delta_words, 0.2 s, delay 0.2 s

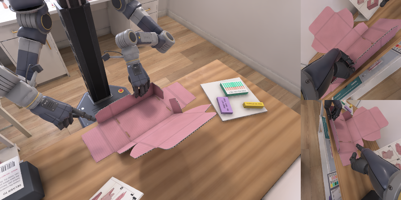R -288 547 338, -3 100 0, 99 3 -13, 0, tips 30 83 88, 27 145 96, 6 40 64, -9 37 59, -21 38 54. L -47 587 513, 3 100 -7, -43 8 90, 0, tips 16 -39 123, 22 -53 125, 2 -49 125, -13 -47 122, -27 -49 109. Base. Camera 639, 2 77 63, 100 -2 0

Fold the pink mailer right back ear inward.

R right 0t500500500i500501498m500500500r500499501l500500500 L right 4 down 1 near 5 tipaway 3 cw 2 tipleft 2t504468483i497520491m503511494r501506497l500500500 B500500500
